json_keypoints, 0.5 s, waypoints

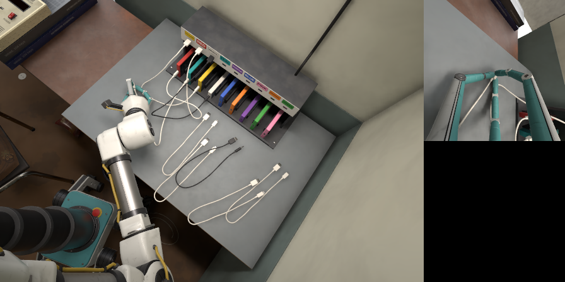R 540 -117 17, 65 48 -59, 75 -53 40, 5, tips 0 -6 199, 8 3 199, -9 8 200. Base. Camera 180 -464 841, 32 3 -95, 33 -94 8
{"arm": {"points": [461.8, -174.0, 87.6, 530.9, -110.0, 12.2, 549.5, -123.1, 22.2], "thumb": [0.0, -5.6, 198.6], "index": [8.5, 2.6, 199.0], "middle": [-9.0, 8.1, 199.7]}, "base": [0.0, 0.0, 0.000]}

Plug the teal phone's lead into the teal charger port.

{"arm": {"points": [462.3, -174.2, 106.1, 533.1, -111.5, 31.6, 548.1, -122.1, 39.7], "thumb": [0.0, -0.6, 197.6], "index": [1.5, 1.1, 196.9], "middle": [-1.1, 1.0, 196.8]}}
